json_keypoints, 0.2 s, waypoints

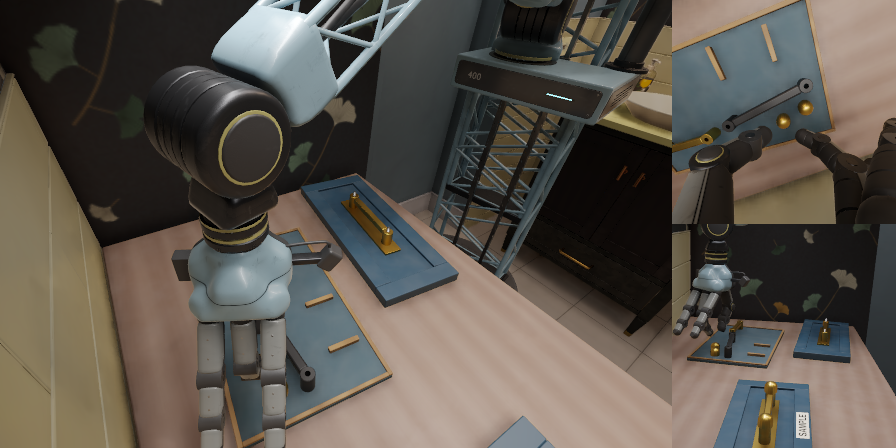R 950 118 77, 0 0 -100, 61 79 0, 31, tips 0 -28 175, 30 125 157, 0 26 178, -30 120 161. Base. Camera 1058 355 461, -56 -55 -61, -73 68 5
{"arm": {"points": [950.5, 118.6, 197.5, 934.5, 98.4, 77.6, 965.4, 138.6, 77.4], "thumb": [0.0, -28.2, 175.4], "index": [30.3, 124.6, 157.1], "middle": [0.0, 25.7, 178.0], "ring": [-30.3, 120.0, 161.2]}, "base": [0.0, 0.0, 0.000]}

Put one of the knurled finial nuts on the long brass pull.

{"arm": {"points": [951.0, 118.1, 182.1, 935.3, 97.9, 62.1, 965.9, 139.5, 62.2], "thumb": [0.0, -29.2, 175.6], "index": [30.3, 125.2, 156.4], "middle": [0.0, 26.4, 177.5], "ring": [-30.3, 124.3, 157.4]}, "base": [0.2, 0.0, 0.000]}
